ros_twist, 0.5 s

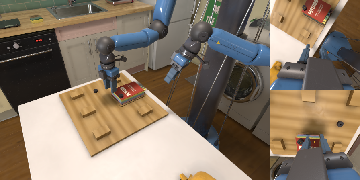R 497 -170 80, 0 0 -100, 25 -97 0, 36. L 300 30 174, 30 -26 -92, -92 -33 -21, 37. Base. Camera 789 473 612, -44 -65 -62, -82 57 -1

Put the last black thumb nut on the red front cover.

right_twist: {linear: {x: 0.066, y: -0.142, z: -0.003}, angular: {x: 0.00, y: 0.01, z: 1.83}}
right_gripper: {position: 0.036}
left_twist: {linear: {x: 0.000, y: 0.000, z: 0.000}, angular: {x: 0.00, y: 0.00, z: 0.00}}
left_gripper: {position: 0.037}
cmd_vel: {linear: {x: 0.000, y: 0.000}, angular: {z: 0.000}}
